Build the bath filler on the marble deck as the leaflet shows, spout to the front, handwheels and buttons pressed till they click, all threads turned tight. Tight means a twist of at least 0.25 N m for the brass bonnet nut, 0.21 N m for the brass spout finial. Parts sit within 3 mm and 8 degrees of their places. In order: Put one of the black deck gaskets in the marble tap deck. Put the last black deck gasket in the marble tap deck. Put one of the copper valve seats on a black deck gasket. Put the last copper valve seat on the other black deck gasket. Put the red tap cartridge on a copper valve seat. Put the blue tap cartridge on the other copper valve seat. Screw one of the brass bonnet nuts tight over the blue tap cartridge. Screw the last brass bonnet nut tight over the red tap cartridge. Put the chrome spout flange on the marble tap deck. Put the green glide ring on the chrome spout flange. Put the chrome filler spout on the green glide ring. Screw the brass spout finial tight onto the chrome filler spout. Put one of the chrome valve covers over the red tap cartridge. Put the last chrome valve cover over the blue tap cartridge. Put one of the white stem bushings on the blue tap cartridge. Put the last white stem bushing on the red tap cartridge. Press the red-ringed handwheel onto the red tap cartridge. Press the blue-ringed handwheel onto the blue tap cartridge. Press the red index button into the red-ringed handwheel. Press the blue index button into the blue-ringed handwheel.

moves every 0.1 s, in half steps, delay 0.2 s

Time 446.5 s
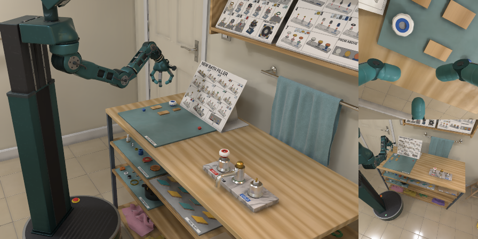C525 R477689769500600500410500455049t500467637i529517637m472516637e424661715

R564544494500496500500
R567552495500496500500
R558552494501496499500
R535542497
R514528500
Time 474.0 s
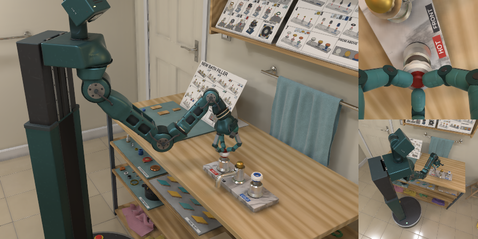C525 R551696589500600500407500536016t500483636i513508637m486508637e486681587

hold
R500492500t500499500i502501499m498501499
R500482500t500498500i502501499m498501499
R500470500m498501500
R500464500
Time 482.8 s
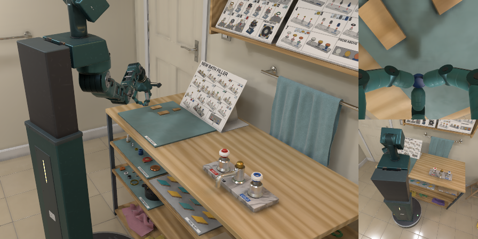C525 R453709747500600500448500414014t500485636i514508637m487507637e433665668

R557460426499514501500t500511492i483490485m517490485
R567486411497516500500
R570494408497516500500
R570500408497518500500
R570500408499520501500
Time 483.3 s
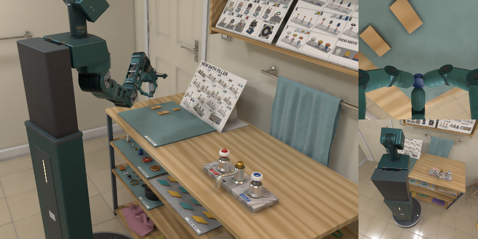C525 R463693734500600501441501419014t500485636i514508637m487507637e438669664

R569500407499520501500
R570498406497522500500
R570498406497522500500
R570498408499522499500
R567500408499524499500
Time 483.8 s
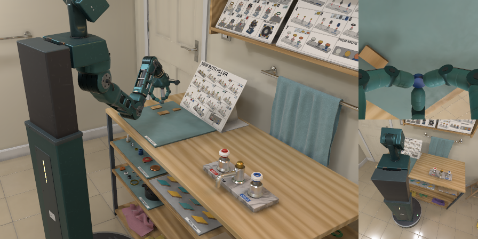C525 R481692710500600501428500431014t500485636i514508637m487507637e447679653

R566498407497524500500
R566498407499526501500
R566498407499528501500
R564498408499530499500
R564496408499530499500
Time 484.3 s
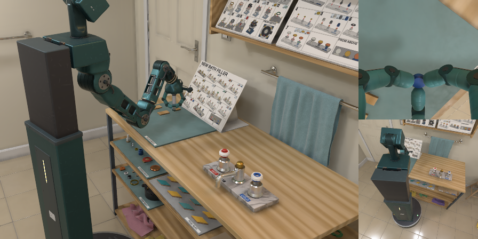C525 R498691686500600500415500448014t500485636i514508637m487507637e456683642

R562498405500532500500
R562498405500532500500
R562498405497532500500
R560496404497530500500
R560498404499528499500
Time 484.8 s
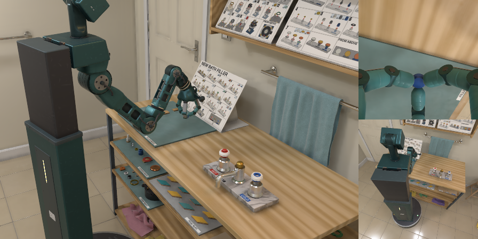C525 R515691661500600501404500473014t500485636i514508637m487507637e465685631

R559498402500526500500
R558498404500524500500
R556496402499522499500
R556496402499522499500
R556496402499522499500
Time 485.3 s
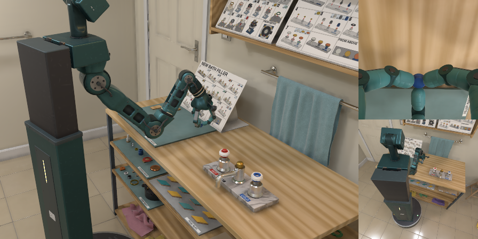C525 R530690636499600501400499498014t500485636i514508637m487507637e474683619

R555498401499522499500
R555498401500522500500
R553498399500522500500
R553496399499522499500
R553496399499520499500
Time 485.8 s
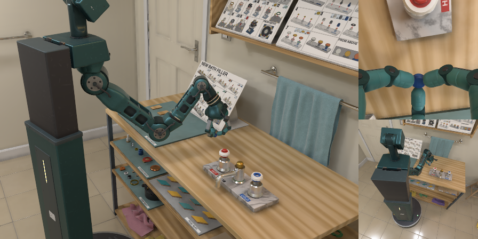C525 R545690611499600500402499518014t500485636i514508637m487507637e482679606

R553496399499516499500
R553496399499514499500
R552498398499516499500
R552498398500516497500
R552496401500516497500
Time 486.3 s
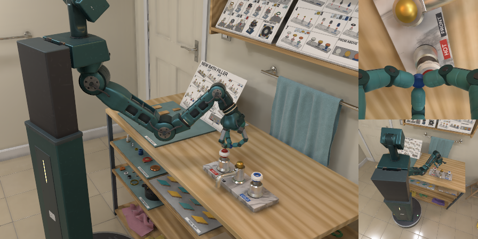C525 R558689585499600500406499533014t500485636i514508637m487507637e490671593

R549496404499516499500
R548496408499514499500
R545496413499512499500
R542496422499510499500
R531498443499508499500
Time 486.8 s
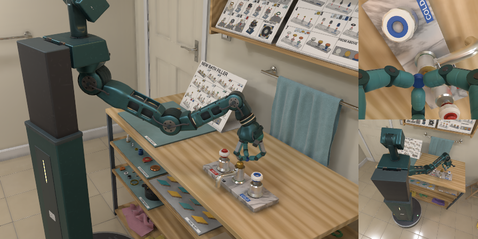C525 R571688559499600500411499546014t500485636i514508637m487507637e497657579

R519498465499506496500
R510498485
R504498496499500499500
hold
hold
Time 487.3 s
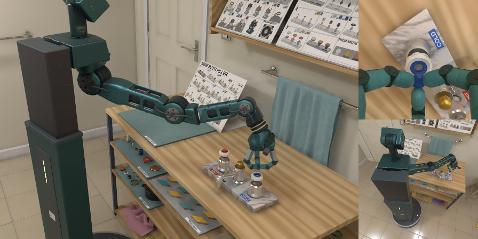C525 R578688546500600500415500552014t500485636i514508637m487507637e500642573

hold
hold
R500500503
hold
R500502503i482490484m517491485
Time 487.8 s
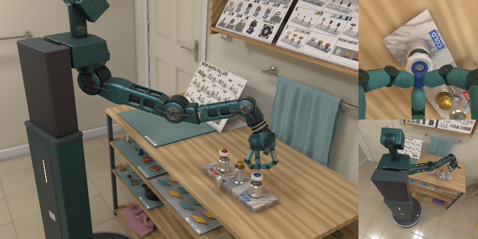C525 R578688546500600500414500552014t500485636i514508637m487507637e501641573

hold
hold
R500498500
R499504501
R497514500
R497524500
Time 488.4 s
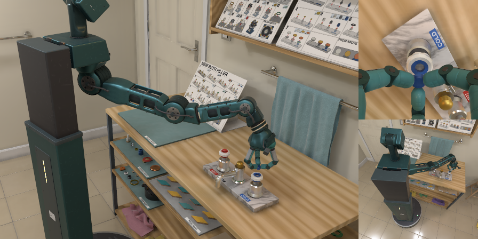C525 R578688546500600500414500552014t500485636i514508637m487507637e501642573

R499526499
R499524499
R499518499
R500510500
Rm517491486
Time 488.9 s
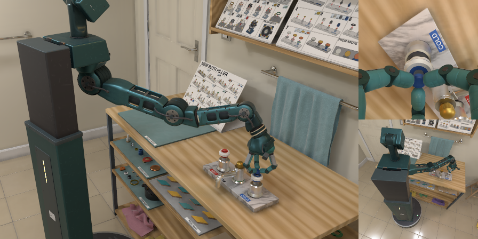C525 R578693546500600500414500552014t500485636i514508637m487507637e500645573

hold
R500500500
hold
R500504500m517491486
R500512500m518491486
R499518501m518491486
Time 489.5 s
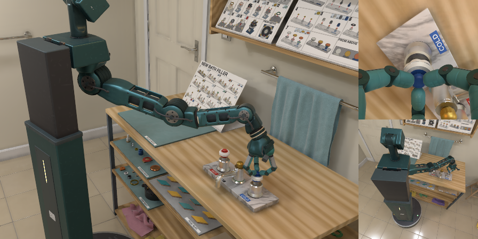C525 R578695546500600500414500552014t500485636i514508637m487507637e500645573

R499522501i482490484m518491486
R499524501m518491486
Rm518491486
R500518500t500511493m518491486
R500508500m518491486
